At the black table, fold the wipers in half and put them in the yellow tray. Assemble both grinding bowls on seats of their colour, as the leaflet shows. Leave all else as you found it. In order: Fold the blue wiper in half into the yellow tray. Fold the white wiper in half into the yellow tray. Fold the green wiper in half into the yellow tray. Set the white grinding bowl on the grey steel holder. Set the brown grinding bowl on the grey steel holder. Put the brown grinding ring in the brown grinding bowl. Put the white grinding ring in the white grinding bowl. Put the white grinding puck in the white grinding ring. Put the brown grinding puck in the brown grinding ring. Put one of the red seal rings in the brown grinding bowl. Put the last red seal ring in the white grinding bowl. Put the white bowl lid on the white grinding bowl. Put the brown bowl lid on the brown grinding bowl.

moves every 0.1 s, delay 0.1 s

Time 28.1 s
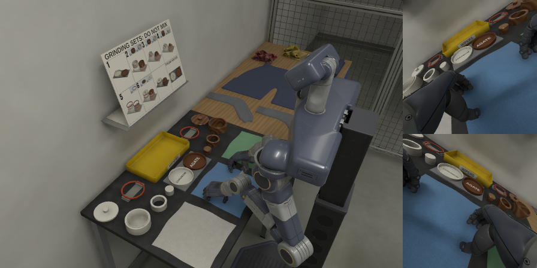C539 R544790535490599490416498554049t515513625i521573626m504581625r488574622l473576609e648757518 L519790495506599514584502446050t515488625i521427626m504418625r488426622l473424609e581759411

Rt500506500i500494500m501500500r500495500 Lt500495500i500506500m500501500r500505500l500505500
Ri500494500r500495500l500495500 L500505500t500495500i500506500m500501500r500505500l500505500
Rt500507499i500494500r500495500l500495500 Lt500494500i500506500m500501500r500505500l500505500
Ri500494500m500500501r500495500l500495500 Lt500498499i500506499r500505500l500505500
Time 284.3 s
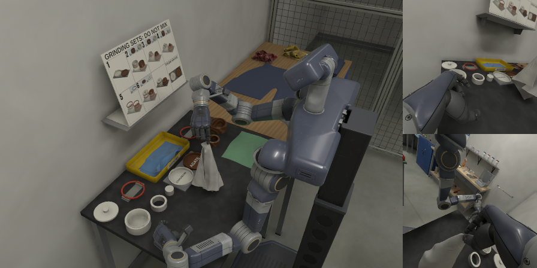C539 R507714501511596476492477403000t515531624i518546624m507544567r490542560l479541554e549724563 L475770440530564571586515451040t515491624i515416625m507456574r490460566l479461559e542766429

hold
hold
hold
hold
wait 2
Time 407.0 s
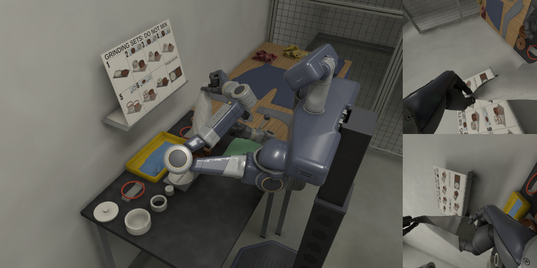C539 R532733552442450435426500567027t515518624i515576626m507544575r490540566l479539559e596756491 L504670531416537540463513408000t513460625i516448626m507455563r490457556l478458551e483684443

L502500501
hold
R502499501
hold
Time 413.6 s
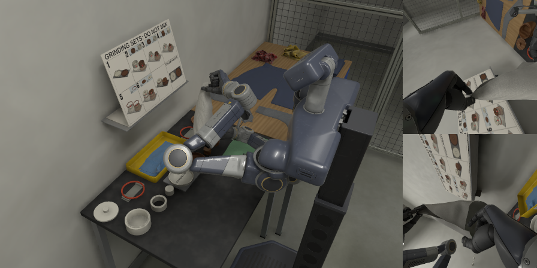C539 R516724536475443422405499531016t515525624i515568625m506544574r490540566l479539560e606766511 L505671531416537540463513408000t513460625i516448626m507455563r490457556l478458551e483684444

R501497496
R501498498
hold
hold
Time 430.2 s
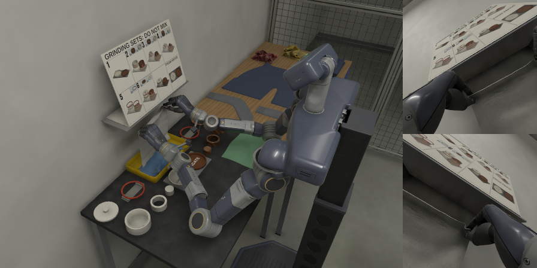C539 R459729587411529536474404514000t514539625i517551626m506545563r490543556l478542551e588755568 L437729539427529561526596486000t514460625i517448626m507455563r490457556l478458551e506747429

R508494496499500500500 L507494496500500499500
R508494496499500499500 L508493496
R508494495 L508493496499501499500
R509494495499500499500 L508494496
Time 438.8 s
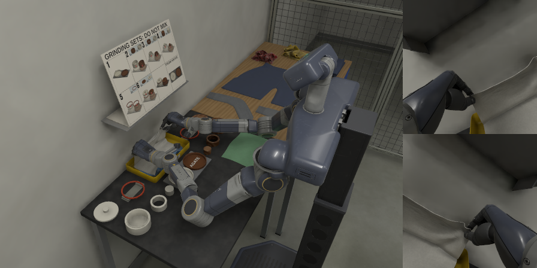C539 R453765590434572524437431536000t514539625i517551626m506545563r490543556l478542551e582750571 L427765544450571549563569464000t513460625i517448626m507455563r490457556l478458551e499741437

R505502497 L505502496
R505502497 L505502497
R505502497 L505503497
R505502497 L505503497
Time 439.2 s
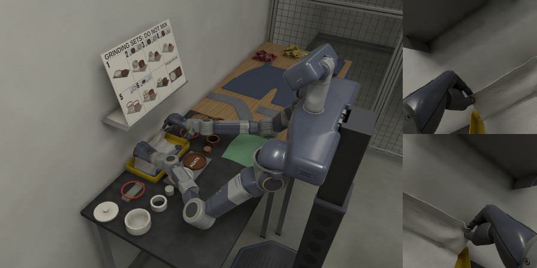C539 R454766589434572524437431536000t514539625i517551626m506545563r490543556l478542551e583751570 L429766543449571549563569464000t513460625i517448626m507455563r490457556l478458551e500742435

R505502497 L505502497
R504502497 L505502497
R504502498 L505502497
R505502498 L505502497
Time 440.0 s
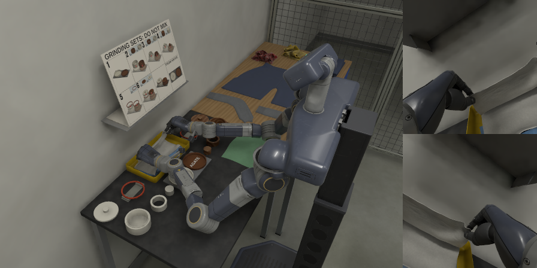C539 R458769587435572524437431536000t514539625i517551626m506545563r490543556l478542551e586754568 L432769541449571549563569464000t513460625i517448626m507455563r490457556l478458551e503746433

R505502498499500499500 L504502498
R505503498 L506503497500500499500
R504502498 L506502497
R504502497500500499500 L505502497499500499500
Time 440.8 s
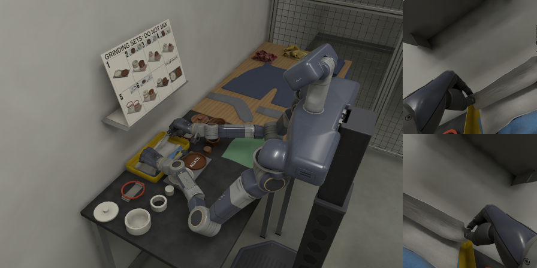C539 R461772585437574523435433537000t514539625i517551626m506545563r490543556l478542551e589755568 L436772539451573548564567463000t513460625i517448626m507455563r490457556l478458551e505747431

R505502497499500499500 L505502497499500499500
R505502498 L505502497499500499500
R504502498500500499500 L505502497499500499500
R504502497500500499500 L505503497e498498498
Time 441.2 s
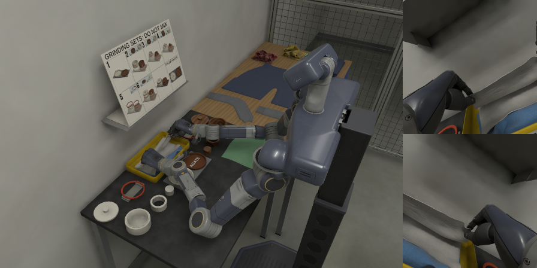C539 R462773584437575522435434538000t514540625i517551626m506545563r490543556l478542551e591756567 L438773538452574547565566463000t513460625i517448626m507455563r490457556l478458551e506747429

R505502497499500499500 L505502497500500499500
R505502498499500498500 L505501498499500498500
R505502498 L505502498
R504502498499500499500 L504502497499500499500
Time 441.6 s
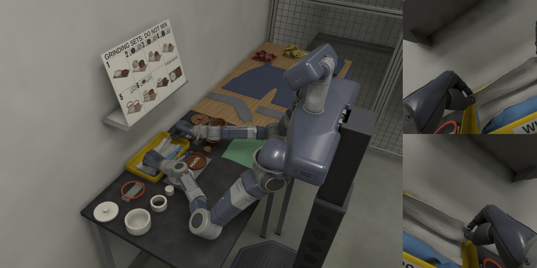C539 R464774583439577521433436538000t514540625i517551626m506545563r490543556l478542551e592756567 L440775537454576547567564462000t513460625i517448626m507455563r490457556l478458551e505747428

R504503497499500499500 L505503497
R505502497499500498500 L505502497499500498500
R505502497 L505502497
R505501498499500499500 L504501497499500499500
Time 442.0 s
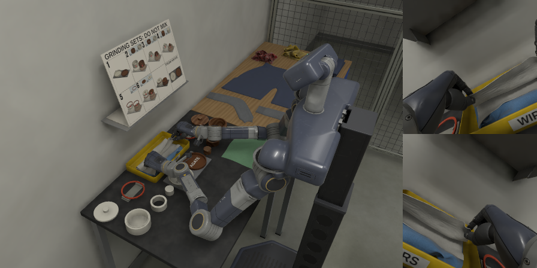C539 R466776582441578520432438539000t514540625i517552626m506545563r490543556l478542551e593757567 L441776536456577545568562461000t513460625i517448626m507455563r490457556l478458551e506747427

R505502497499500498500 L505502497499500498500
R505502498 L505502497499500498500
R504502498499500499500 L505502498
R503502498499500499500 L504501498499500499500
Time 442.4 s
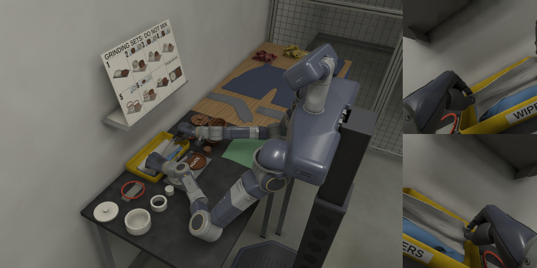C539 R468777581442580519430440540000t514540625i517552626m506545563r490543556l478542551e594757567 L443777535458579544570560460000t513460625i517448626m507455563r490457556l478458551e506747426

R502500499500500499500
hold
L501500500
hold
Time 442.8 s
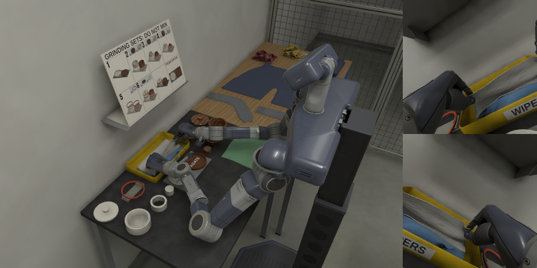C539 R468778581444580519430441540000t514540625i517552626m506545563r490543556l478542551e595757568 L444778534458580544570559460000t513460625i517448626m507455563r490457556l478458551e505746425

hold
R500498500 L500498500
R499497501 L498497501
R498496502 L497496502501500501500
R497496502500500501500e495495505 L496495502
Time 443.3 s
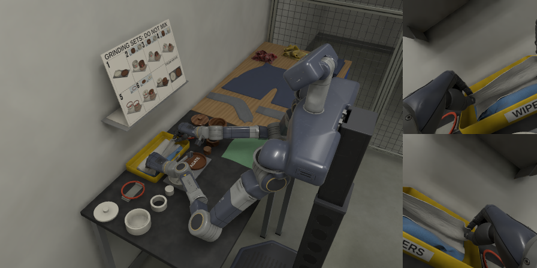C539 R468777581444580519430441540000t514540625i517552626m506545563r490543556l478542551e594756568 L443777535458580544570559460000t513460625i517448626m507455563r490457556l478458551e505746426

R496495503 L495494503
R496494504501500501500 L494493503501500501500
R496494503501500501500 L494494503
R495494503 L495494503
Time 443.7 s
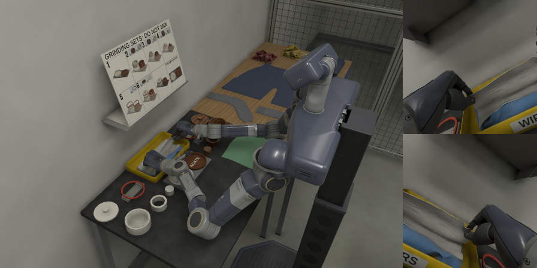C539 R466775583443580519430440540000t514540625i517552626m506545563r490543556l478542551e592755570 L440775536457579545569560461000t513460625i517448626m507455563r490457556l478458551e504745427

R495494504500500501500 L495493503500500501500
R495494503 L494494503
R496494503501500501500 L494494503501500501500
R496494503 L495494503
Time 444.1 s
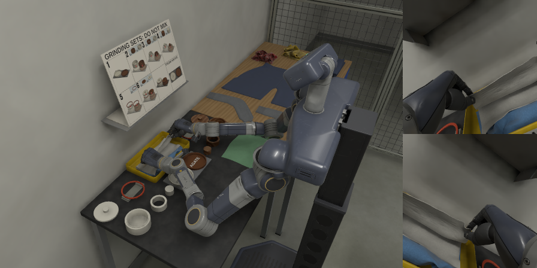C539 R463773584442579519431439540000t514540625i517552626m506545563r490543556l478542551e590753571 L437773538456578545569561461000t513460625i517448626m507455563r490457556l478458551e502743429

R495494503500500501500 L495494503501500501500e494494505
R495494503500500501500 L494494503
R495493503501500501500 L494493503500500501500
R495492503501500502500 L494493503500500501500
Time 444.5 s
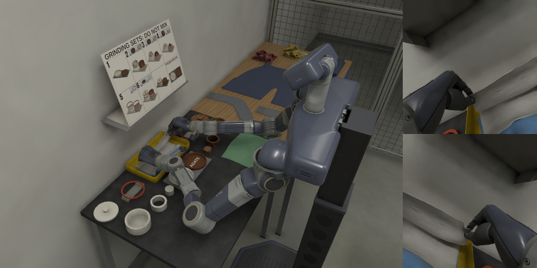C539 R460770586441578520432438539000t514540625i517552626m506545563r490543556l478542551e588752572 L435770540456577546568562461000t513460625i517448626m507455563r490457556l478458551e500741431

R496493503 L494493503501500501500
R496494503 L494493503501500501500
R495494503 L495493503
R495494503501500501500 L495494503500500501500
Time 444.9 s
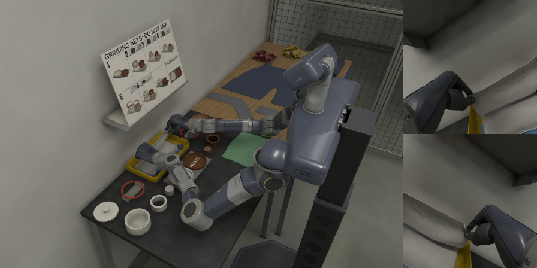C539 R458768587440577520433437539000t514540625i517552626m506545563r490543556l478542551e586750573 L432768541455576546567563462000t513460625i517448626m507455563r490457556l478458551e498740432

R495495504 L494495503
R495495504 L494495504501500501500
R494496503 L494496504
R494498503 L494498503
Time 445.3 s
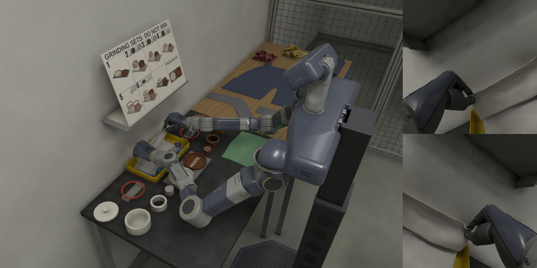C539 R455766589439576521433436538000t514540625i517552626m506545563r490543556l478542551e583748574 L429766543454575547567564462000t513460625i517448626m507455563r490457556l478458551e497738435

R493499504 L492499504
R492499505 L492499505
R491499506 L491499505
R492500505e489493501 L492499505
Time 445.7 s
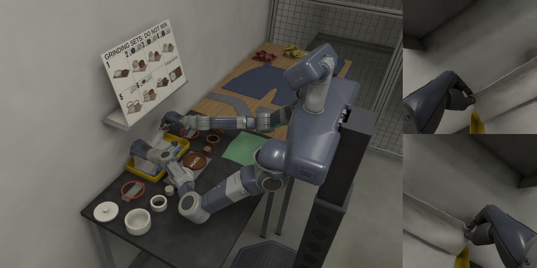C539 R451766591439576521433436538000t514540625i517552626m506545563r490543556l478542551e579746574 L425766545454575547567564462000t513460625i517448626m507455563r490457556l478458551e496737438

R494500504e491494501 L493500503
R496500502e493497500 L496501502
R500502500e496499499 L500502500
R503504499 L502504498
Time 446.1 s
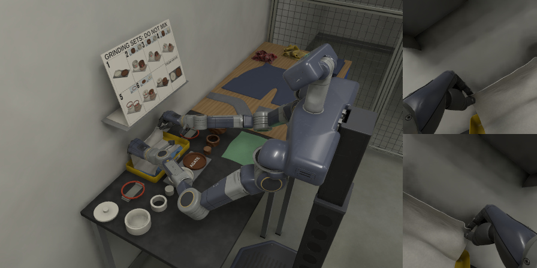C539 R448766593439576521433436538000t514540625i517552626m506545563r490543556l478542551e576744574 L422766547454575547567564462000t513460625i517448626m507455563r490457556l478458551e495736441

R505506498499500499500 L505506497499500499500
R506507497 L506507497
R507506496 L506506496499500499500
R507505496500500499500 L507505496e499499497
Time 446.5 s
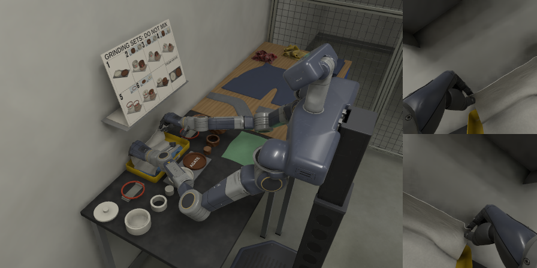C539 R450769592440577520432437539000t514540625i517552626m506545563r490543556l478542551e577745574 L423769546455576546567563461000t513460625i517448626m507455563r490457556l478458551e496737441

R507504496 L507504496500500499500e499499497
R507504495499500499500 L508503496500500499500e501502497
R508504496 L508504495499500499500
R509503496 L508504495499500499500
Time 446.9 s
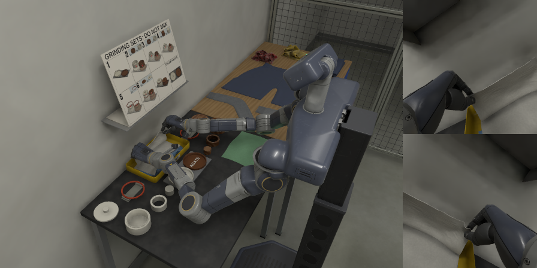C539 R452772590441578520432438539000t514540625i517552626m506545563r490543556l478542551e580747573 L426772544456577546568562461000t513460625i517448626m507455563r490457556l478458551e497738439

R509503495500500499500 L509503495
R508503495 L509503495500500499500
R508503495499500499500 L508503495
R508504495 L508504496499500499500
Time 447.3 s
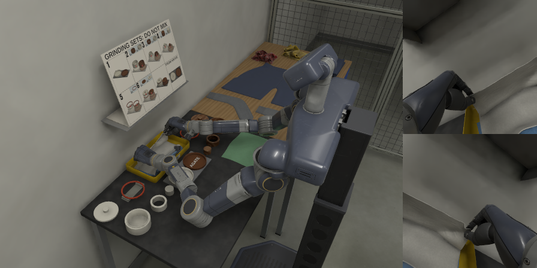C539 R456773588442579519431439539000t514540625i517552626m506545563r490543556l478542551e583749573 L430773542457578545569561461000t513460625i517448626m507455563r490457556l478458551e498740436

R508504496500500499500 L508504495
R508503496500500499500 L508503495499500499500
R508503496499500499500 L508503496
R508504495499500499500 L508503496500500499500
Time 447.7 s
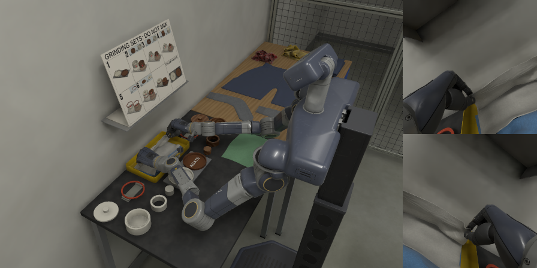C539 R459775586443580519430441540000t514540625i517552626m506545563r490543556l478542551e586751572 L433775541458579544570559460000t513460625i517448626m507455563r490457556l478458551e499741434

R508503495499500499500 L508504495500500499500
R508503495 L507503495499500499500
R508504496500500499500 L508503496499500499500
R508503496499500498500 L508503496499500499500
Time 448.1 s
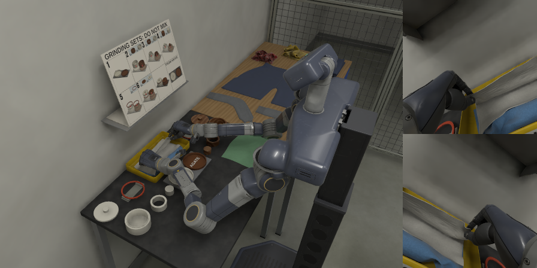C539 R462777584444581518429442541000t514540625i517552626m506545563r490543556l478542551e588753571 L436777539459580543571558460000t513460625i517448626m507455563r490457556l478458551e501743431

R507502497 L507503496
R506502496e502499502 L506502496500500499500e499498497
R505502497500500499500e502499502 L505502497e498497498
R504501499e500500501 L503500498500500499500e499499499
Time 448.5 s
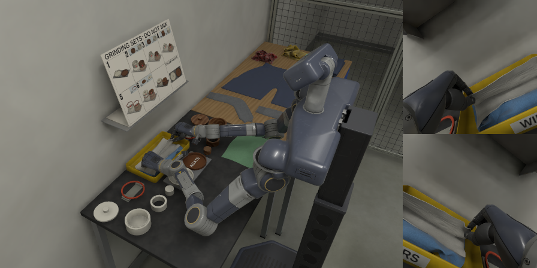C539 R465779583445582517428444541000t514540625i517552626m506545563r490543556l478542551e591754571 L439779537460581543572557460000t513460625i517448626m507455563r490457556l478458551e502743430

hold
L501499499
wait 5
Rt501507498i501495498m500499503r500499502l500499501 Lt502494497i501506498m500500503r500501502l500501501
Rt501495499i499507500m500499506r500499504l501498505 Lt502505499i500494500m500501506r500501504l501502505
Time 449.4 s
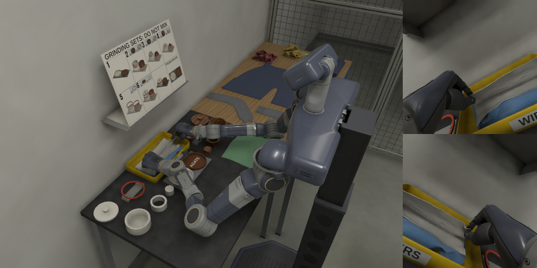C539 R465779583446582517428444541000t514540625i517552626m506545563r490543556l478542551e591754571 L439779537461581543572556459000t513460625i517448626m507455563r490457556l478458551e501743429

R501499499t501488500i499514500m500499510r500497507l500499505 Lt502513500i499486500m499501510r500504507l501503506
Rt501486500i499515499m500500508r500498507l501499507 Lt501513500i498484500m499501508r500502507l501502506
Ri499510500m500500505r500499505 Lm500500505r500501505
Rt500496500l501499503 Li499496500r500500502l500500503
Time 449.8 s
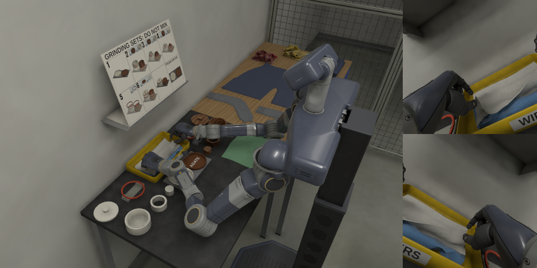C539 R466779583446582517428444541009t515530625i516564625m506544572r490540563l478540557e591754571 L439779537461581543572556459009t515470625i516437626m506457572r490460563l479461557e501743429

Rr500500502 Lt500501500r500500502
Rr500500501
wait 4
R502499499 L503499499
R504498498 L505499497
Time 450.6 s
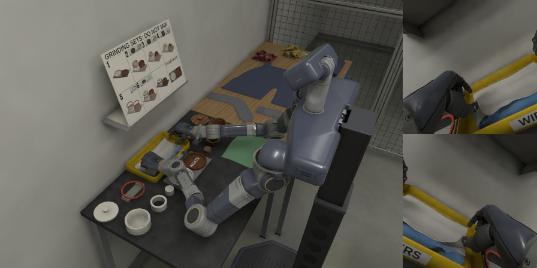C539 R465779583446582517428444541015t515526625i515568626m506544574r490540566l479539560e591754571 L439779537461581543572556459015t515474625i515433626m507456574r490460566l479461560e501743429

R507498496 L507499496499500500500
R508497495 L508498495
R508497495 L508497495
R509497495 L509497495
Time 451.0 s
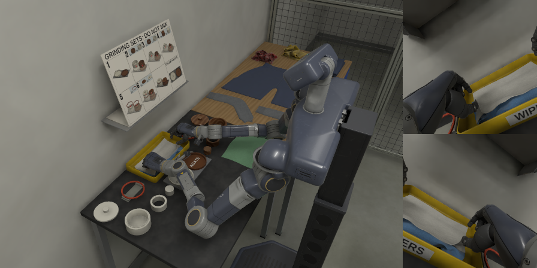C539 R468778581446582517428444541015t515526625i515568626m506544574r490540566l479539560e593755570 L442779536461582542572556459015t515474625i515433626m507456574r490460566l479461560e502744427

R510497495499500499500 L509496495499500499500
R509496495 L509496495
R509495495 L509495495
R509495494500500499500 L509496494499500499500
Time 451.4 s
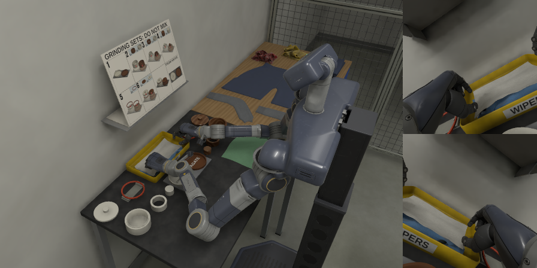C539 R471777579447583516428445542015t515526625i515568626m506544574r490540566l479539560e596756569 L445777534462582542573555458015t515474625i515433626m507456574r490460566l479461560e503744424

R509496494 L510495495e498495494
R509495495499500499500 L509495495
R509494496 L508495495
R508495496 L508494496500500499500
